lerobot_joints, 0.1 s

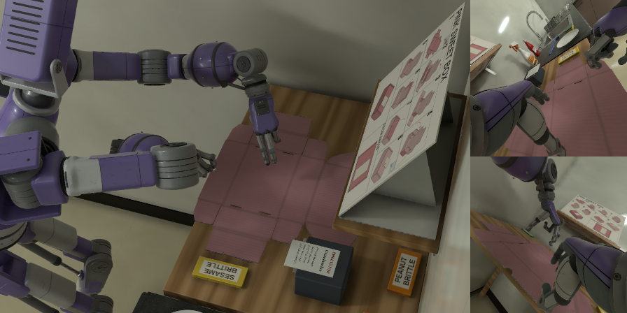R joints 123 7 -129 131 20 -113 139, 449 -9 895, 54 -6 -84, 84 -9 54, 27, tips 16 18 108, 16 76 107, 6 43 73, -10 41 66. L joints 92 19 -43 69 78 -81 -57, 618 32 936, 17 -6 -98, -3 100 -6, 94, tips 15 8 124, 24 -101 125, 6 -101 125, -10 -40 66. Torso joints 394. Base. Camera 418 -1266 2304, 6 68 -73, 99 -13 -4
{"right_j1.pos": 123.2, "right_j2.pos": 6.9, "right_j3.pos": -128.7, "right_j4.pos": 130.7, "right_j5.pos": 19.9, "right_j6.pos": -113.0, "right_j7.pos": 138.8, "right_grip.pos": 28, "right_thumb_x.pos": 15.7, "right_thumb_y.pos": 18.0, "right_thumb_z.pos": 107.6, "right_index_x.pos": 16.3, "right_index_y.pos": 75.6, "right_index_z.pos": 107.0, "right_middle_x.pos": 6.1, "right_middle_y.pos": 43.4, "right_middle_z.pos": 73.3, "right_ring_x.pos": -9.9, "right_ring_y.pos": 40.7, "right_ring_z.pos": 65.7, "left_j1.pos": 92.0, "left_j2.pos": 18.5, "left_j3.pos": -43.0, "left_j4.pos": 69.0, "left_j5.pos": 78.3, "left_j6.pos": -80.6, "left_j7.pos": -56.6, "left_grip.pos": 98, "left_thumb_x.pos": 15.0, "left_thumb_y.pos": 7.6, "left_thumb_z.pos": 124.1, "left_index_x.pos": 23.6, "left_index_y.pos": -101.0, "left_index_z.pos": 125.4, "left_middle_x.pos": 6.1, "left_middle_y.pos": -101.5, "left_middle_z.pos": 125.2, "left_ring_x.pos": -10.0, "left_ring_y.pos": -40.5, "left_ring_z.pos": 66.1, "t1.pos": 394.2, "forward.pos": 0.0, "left.pos": 0.0, "turn_left.pos": 0.0}

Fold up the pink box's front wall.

{"right_j1.pos": 123.2, "right_j2.pos": 6.9, "right_j3.pos": -128.7, "right_j4.pos": 130.6, "right_j5.pos": 19.9, "right_j6.pos": -113.0, "right_j7.pos": 138.7, "right_grip.pos": 30, "right_thumb_x.pos": 16.1, "right_thumb_y.pos": 16.4, "right_thumb_z.pos": 107.1, "right_index_x.pos": 16.2, "right_index_y.pos": 77.7, "right_index_z.pos": 107.5, "right_middle_x.pos": 6.1, "right_middle_y.pos": 43.5, "right_middle_z.pos": 74.4, "right_ring_x.pos": -9.9, "right_ring_y.pos": 40.8, "right_ring_z.pos": 66.1, "left_j1.pos": 93.3, "left_j2.pos": 12.4, "left_j3.pos": -44.4, "left_j4.pos": 57.1, "left_j5.pos": 77.8, "left_j6.pos": -78.1, "left_j7.pos": -65.5, "left_grip.pos": 98, "left_thumb_x.pos": 14.9, "left_thumb_y.pos": 8.0, "left_thumb_z.pos": 124.2, "left_index_x.pos": 23.4, "left_index_y.pos": -101.0, "left_index_z.pos": 124.9, "left_middle_x.pos": 6.0, "left_middle_y.pos": -101.6, "left_middle_z.pos": 125.1, "left_ring_x.pos": -10.0, "left_ring_y.pos": -40.6, "left_ring_z.pos": 66.0, "t1.pos": 394.2, "forward.pos": 0.0, "left.pos": 0.0, "turn_left.pos": 0.0}
